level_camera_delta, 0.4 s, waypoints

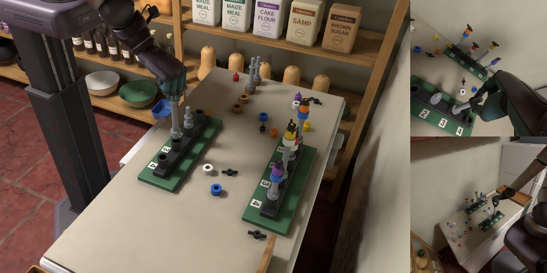R -80 511 736, 3 100 -1, 90 -3 -44, 1, tips 16 34 124, 16 56 126, 6 45 63, -10 43 56, -22 42 51. Base. Camera 739, 0 66 75, 100 0 0

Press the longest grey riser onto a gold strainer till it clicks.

R501519501498500500499t501510497i502490496m500500500r500500500l500500500 B500500500
